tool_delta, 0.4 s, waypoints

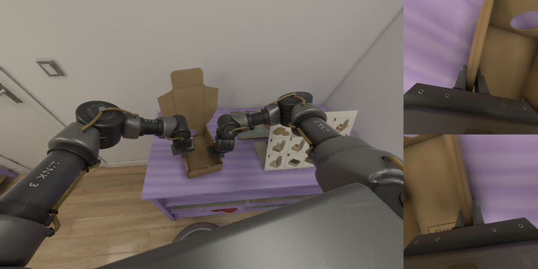R 74 650 409, -10 94 33, 96 0 27, 9. L -102 645 416, -8 94 34, 96 -2 28, 17. Base. Head -15 50. Camera 678, 0 76 65, 100 0 0

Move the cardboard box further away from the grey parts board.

R496501513500499501491 L503496503502500501483 B500500500
